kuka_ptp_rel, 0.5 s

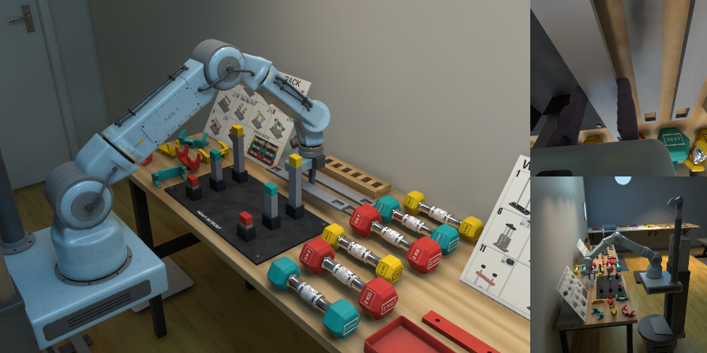R joints 3 53 -2 79 -13 56 70, 674 -40 53, 0 0 -100, 100 0 0, 35. Torso joints 510. Base. Camera -183 -962 745, 53 70 -47, 79 -61 -2

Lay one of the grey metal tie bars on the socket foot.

PTP_REL {A1 -1.47, A2 -11.68, A3 0.36, A4 1.31, A5 -4.75, A6 12.53, A7 -1.79}
GRIP(0.0)
